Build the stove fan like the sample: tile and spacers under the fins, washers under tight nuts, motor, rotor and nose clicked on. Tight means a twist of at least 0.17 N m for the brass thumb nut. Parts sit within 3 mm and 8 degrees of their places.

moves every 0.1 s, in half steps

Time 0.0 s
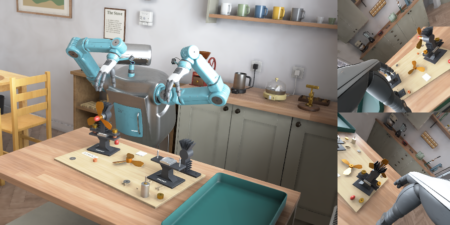C517 R430606692500600500449500414096t515488623i521606624m504606625e378568748 L511603655500600500551500586096t515512623i521394624m504394625e571606695

hold
R486498501500498500500
R462494502500494500500
R435490504500488500500
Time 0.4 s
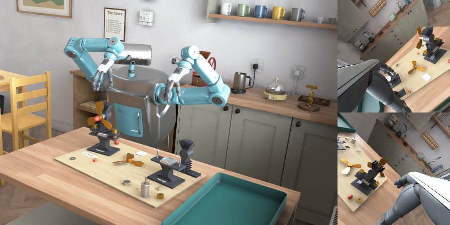C517 R425605692500600500452500412096t515488623i521606624m504606625e375569749 L512603655500600500551500586096t515512623i521394624m504394625e571606695

R414486506500484500500
R401484505500482500500
R393482506500482500500
R391484506500482500500
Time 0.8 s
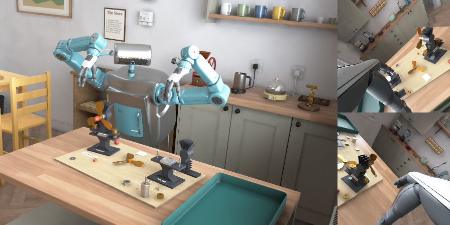C517 R404602693500600500463500407096t515488623i521606624m504606625e359575757 L511603655500600500551500586096t515512623i521394624m504394625e571606695

R391484506500482500500
R391482506500482500500e445532552
R391482506501482502500
R393482507501482502500
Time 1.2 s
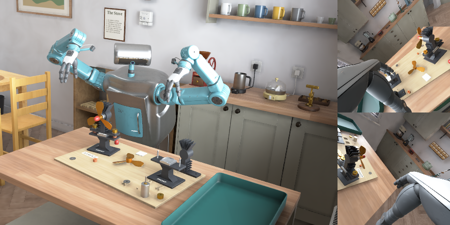C517 R381598694500600500476500403096t515488623i521606624m504606625e346582768 L511603655500600500551500586096t515512623i521394624m504394625e571606695

R397484506500482500500
R407486504500484500500
R422488505501486502500
R441490504501488502500
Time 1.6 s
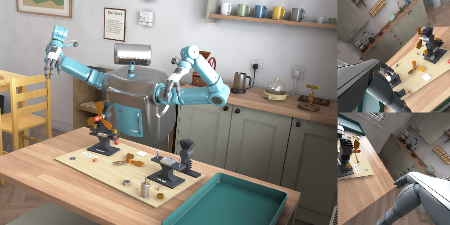C517 R362595695500600500487500401096t515488623i521606624m504606625e341588773 L511603655500600500551500586096t515512623i521394624m504394625e571606695

R456492502500492500500
R472496500500496500500
hold
R498500501
hold
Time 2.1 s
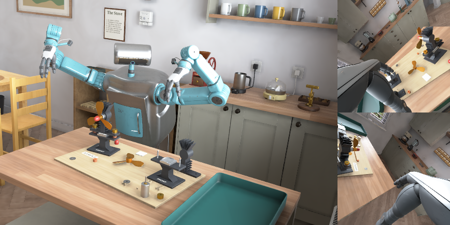C517 R358595695500600500490500401096t515488623i521606624m504606625e340589774 L512603655500600500551500586096t515512623i521394624m504394625e571606695

hold
B500501501
B503506504
B507514510
B512524518
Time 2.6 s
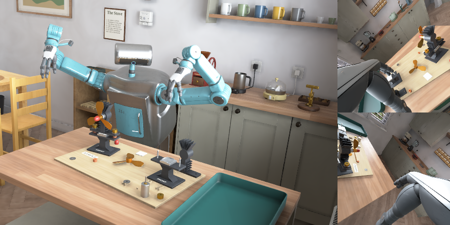C517 R360595692500600500491500400096t515488623i521606624m504606625e341589770 L515603654500600500550500587096t515512623i521394624m504394625e574606694

B516533525
B519541531
B522548536
B525553540
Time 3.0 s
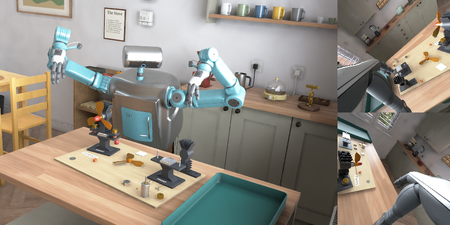C517 R381595666500600500500500400096t515488623i521606624m504606625e355589742 L538603642500600500542500591096t515512623i521394624m504394625e594606688

B526557543
B527559544
B527560545
B527560545
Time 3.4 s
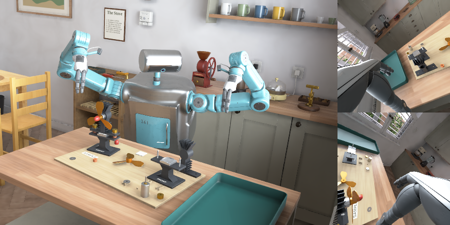C517 R416595631500600500514500401096t515488623i521606624m504606625e380589704 L575603629500600500529500596096t515512623i521394624m504394625e624606682

B526558543
B525553540
B522548536
B519541532
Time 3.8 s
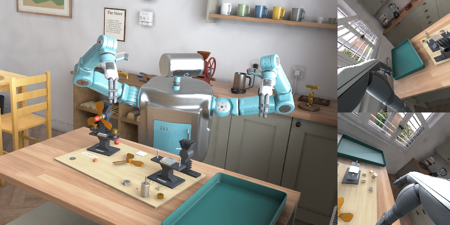C517 R452595604500600500526500403096t515488623i521606624m504606625e407589671 L610603622500600500517500599096t515512623i521394624m504394625e652606680

B516534526
B512525519
B508516512
hold
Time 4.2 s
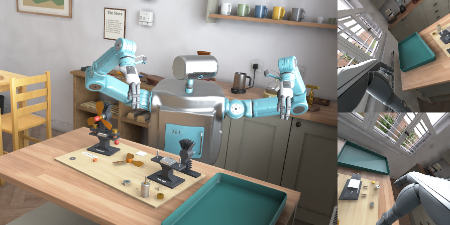C517 R472595592500600500532500405096t515488623i521606624m504606625e422589657 L628603620500600500511500599096t515512623i521394624m504394625e666606681

hold
hold
hold
hold
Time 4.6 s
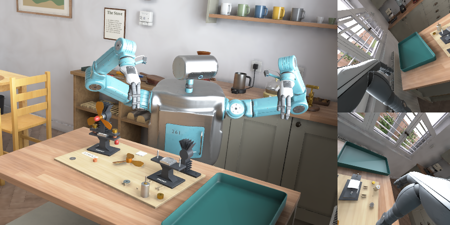C517 R471595593500600500532500405096t515488623i521606624m504606625e422589657 L628603620500600500511500599096t515512623i521394624m504394625e666606681

hold
hold
hold
R503500501501500497500
R506502500502502495500
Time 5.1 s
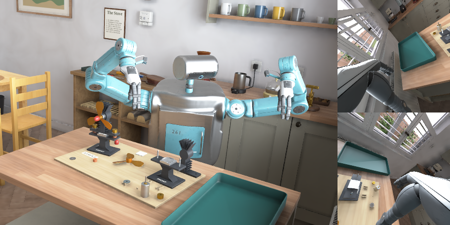C517 R472595593501600501532500405096t515488623i521606624m504606625e422589656 L628603620500600500511500599096t515512623i521394624m504394625e666606681

R511502500503506490500
R518502502504508483500
R522502502506510478500e496504501
R527504502509512475500e497500503
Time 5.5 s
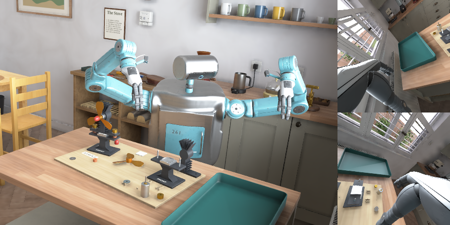C517 R475595593512599504527500404096t515488623i521606624m504606625e422590656 L628603620500600500511500599096t515512623i521394624m504394625e666606681

R532502505512514470500e495502504
R536502505515516466500e496504501
R539500506519518460500e494506502
R543496505522522457500e493506505
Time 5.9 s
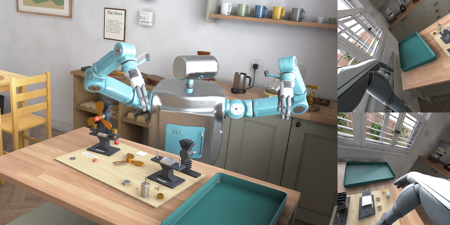C517 R484595594536593511517506402096t515488623i521606624m504606625e421591657 L628603620500600500511500599096t515512623i521394624m504394625e666606681

R543492507527524453500e494506502
R545490506532526449500e494506502
R545488506536528445500e493508503
R543482507542530443500e493508503
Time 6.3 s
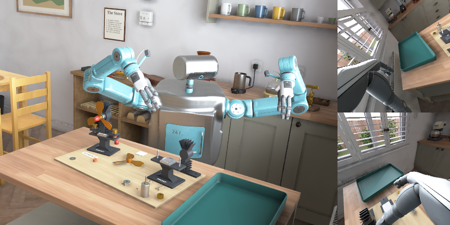C517 R494592596569570520503524403096t515488623i521606624m504606625e420592657 L628603620500600500511500599096t515512623i521394624m504394625e666606681

R540478504550532442500e492514501
R537474501556534439500e492514501
R533470498561536437500e491508506
R528468493569536434500e491508506
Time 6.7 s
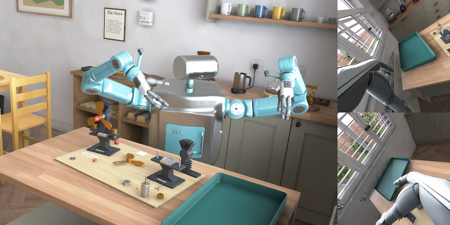C517 R504585596595526519500560420096t515488623i521606624m504606625e418594658 L628603620500600500511500599096t515512623i521394624m504394625e666606681

R522466489575534434500e493510503
R515466483581534432500e493510503
R510466477585534432500e493510503
R506468472589532431500e494508502
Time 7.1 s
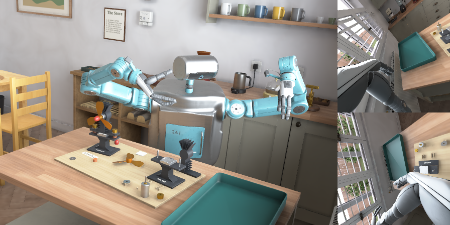C517 R507576592596473493522590463096t515488623i521606624m504606625e417596659 L628603620500600500511500599096t515512623i521394624m504394625e666606681

R505468468592530427500e496506501
R505470464597528423500e497502503
R505472459598526421500
R507476458595526420500
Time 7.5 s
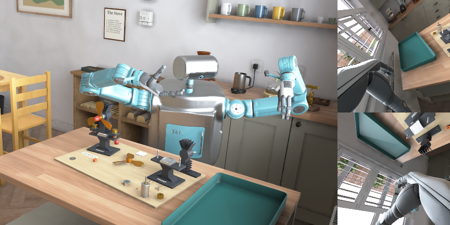C517 R507568583567449446567573514096t515488623i521606624m504606625e416596659 L628603620500600500511500599096t515512623i521394624m504394625e666606681

R507486458591528419500
R508492460583528422500
R504502466574528426500
R499510470567528429500
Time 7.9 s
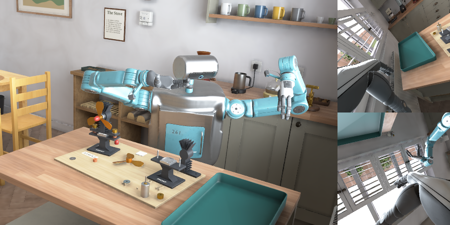C517 R507567573527468409596511525096t515488623i521606624m504606625e419593658 L628603620500600500511500599096t515512623i521394624m504394625e666606681

R488514475563530430500e515482494
R473516476560534429500e514478499
R453510480559538425500e508482503
R427506479557542422500e500490506
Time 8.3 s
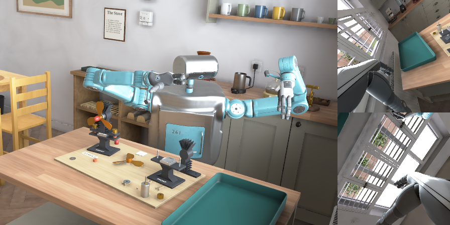C517 R501572567496506400589456494096t515488623i521606624m504606625e421590657 L628603620500600500511500599096t515512623i521394624m504394625e666606681

R409496486554540423500e494496511
R399494495548536432500e484506515
R399498501545530444500e481512516
R406506507542524453500e480516514
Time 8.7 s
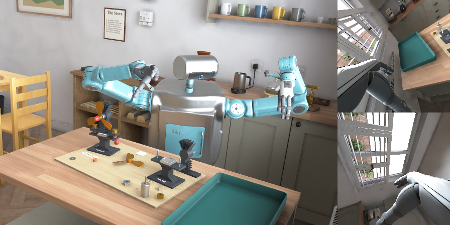C517 R481573566485547413553429453096t515488623i521606624m504606625e419590660 L628603620500600500511500599096t515512623i521394624m504394625e666606681

R415520512543518462500e480518514
R423534517545514467500e479518517
R432552524546510475500e481518516
R443562529548508481500e482516515
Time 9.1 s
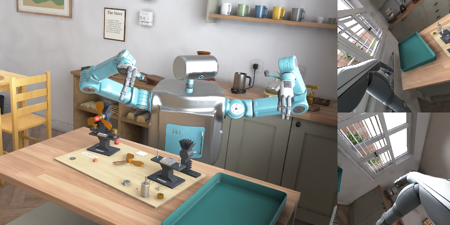C517 R464581571491575434530439427096t515488623i521606624m504606625e414594663 L628603620500600500511500599096t515512623i521394624m504394625e666606681

R453570533549504487500e485516512
R462572541548500490500
R470574544547498494500
R476568544545496495500
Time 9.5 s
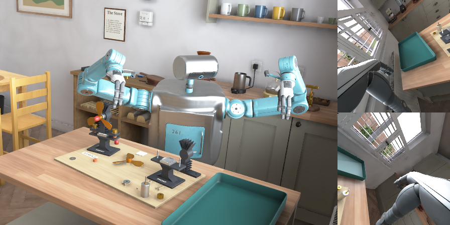C517 R456596580497593464525466410096t515488623i521606624m504606625e411598666 L628603620500600500511500599096t515512623i521394624m504394625e666606681

R481562544542494497500
R485552544536494499500
R488542541530494499500
R492534533525494499500
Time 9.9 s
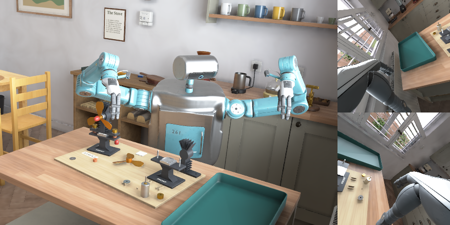C517 R453608590499599489529490405096t515488623i521606624m504606625e409600668 L628603620500600500511500599096t515512623i521394624m504394625e666606681

R493524526519494499500
R496516517513496499500
R497508510508498499500
hold
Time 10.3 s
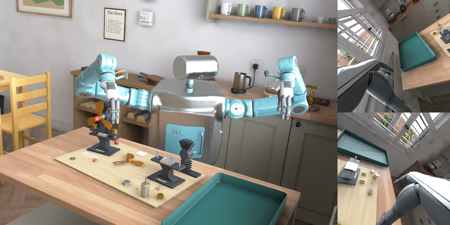C517 R452612594500600500532500405096t515488623i521606624m504606625e409601668 L628603620500600500511500599096t515512623i521394624m504394625e666606681

hold
hold
L500502500
L501506497
L502512493501498502500
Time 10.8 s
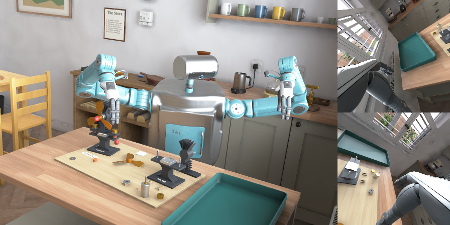C517 R452612594500600500532500405096t515488623i521606624m504606625e409601668 L628604620500600500511500599096t515512623i521394624m504394625e666606681

L504520488502498506500
L502530484503498507500e504526494
L500538478501498508500e503530492
L494544474501498508500e504538488
